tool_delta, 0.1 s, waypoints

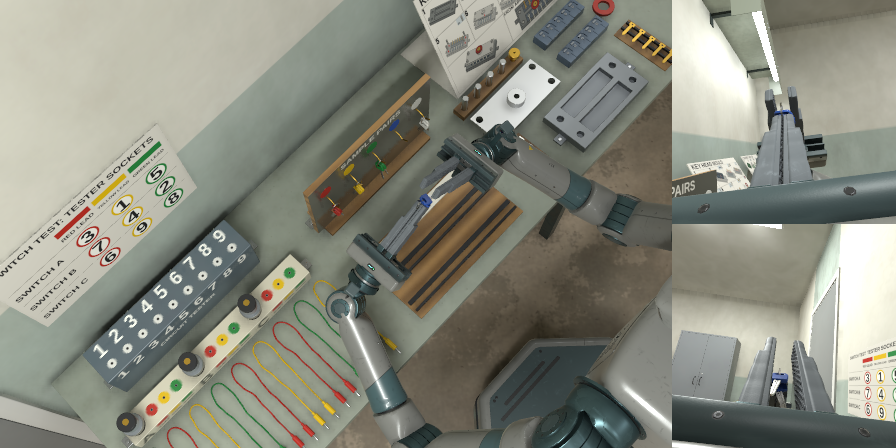R 66 1475 613, -58 -56 -59, -71 0 70, 20. L 41 1520 588, 61 -50 62, 71 0 -70, 1. Base. Camera 1813, -8 94 34, 100 8 0

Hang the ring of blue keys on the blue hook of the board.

R500500500500499500500 L501501500500499500499 B500500500
